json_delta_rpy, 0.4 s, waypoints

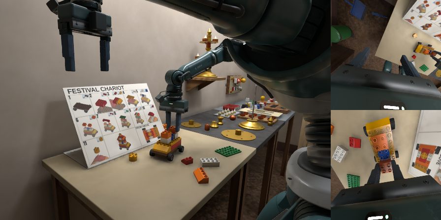R 457 -52 100, -1 0 -100, 98 19 -1, 30. L 421 332 345, 1 0 -100, 19 -98 0, 88. Base. Camera -24 586 346, 62 -76 -21, -77 -64 3

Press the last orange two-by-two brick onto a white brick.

{"right": {"position": {"x": 0.2, "y": -2.1, "z": -5.0}, "rotation": {"roll": 0.2, "pitch": 0.1, "yaw": 0.0}, "grip": 0.01}, "left": {"position": {"x": 2.4, "y": -0.2, "z": -0.4}, "rotation": {"roll": -0.1, "pitch": 0.0, "yaw": 0.0}}, "base": {"forward": 0.2, "left": 0.0, "turn_left": 0.0}}
